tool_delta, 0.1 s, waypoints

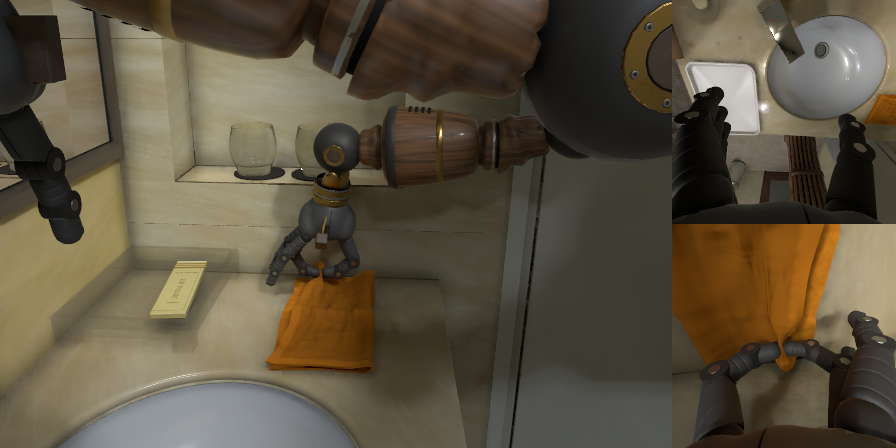R -30 421 920, -14 98 14, -99 -15 1, 1, tips 0 -12 128, 23 77 145, 0 6 131, -23 78 145. L -189 132 304, 0 100 0, 9 0 100, 126, tips 0 76 145, 23 -74 147, 0 -74 147, -23 -74 147. Camera 445, 0 33 94, 100 0 0

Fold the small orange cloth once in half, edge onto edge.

R499503508495497500499t500504498m500490494r500501500 L501500500
